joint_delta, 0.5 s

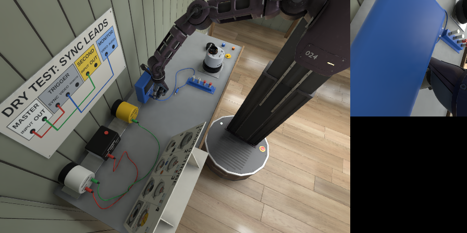R joints 37 67 -83 54 -67 46 -19, 359 -513 832, 62 3 -79, -78 20 -60, 0, tips 11 33 105, 19 47 107, 6 41 106, -8 36 47, -18 35 43. Torso joints 819. Base. Camera 784 -125 1644, -42 -26 -87, -59 81 5

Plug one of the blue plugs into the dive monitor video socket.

R499470519411529533434500t504526488i497485494m497489493r500499500l501499501 B500501501
